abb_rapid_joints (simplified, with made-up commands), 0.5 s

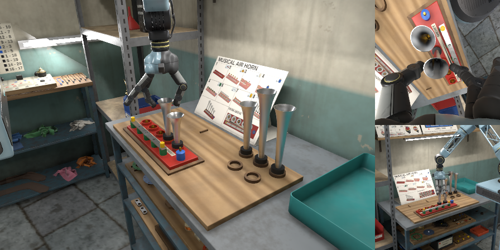R joints 11 46 42 112 -48 41 -88, 624 220 200, 0 0 -100, -86 51 0, 59, tips 0 -42 176, 30 125 157, 0 40 178, -30 123 159. Torso joints 708. Base. Camera 210 -593 523, 48 77 -42, 84 -54 -4
MoveAbsJ [10.9,46.4,41.8,112.5,-48.2,40.6,-87.9], v10, fine, tool0;
g_MoveTo 58.8;
Set_thumb [0.0,-42.2,175.9];
Set_index [30.3,124.8,156.7];
Set_middle [0.0,40.0,178.1];
Set_ring [-30.3,123.1,158.5];
Set_torso [708.4];
Set_base [0.0,0.0,0.0];

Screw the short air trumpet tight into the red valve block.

MoveAbsJ [14.7,49.0,47.2,112.6,-53.7,43.8,-108.2], v50, fine, tool0;
g_MoveTo 58.7;
Set_thumb [0.0,-42.3,175.8];
Set_index [30.3,124.7,156.8];
Set_middle [0.0,40.6,178.1];
Set_ring [-30.3,125.3,156.9];
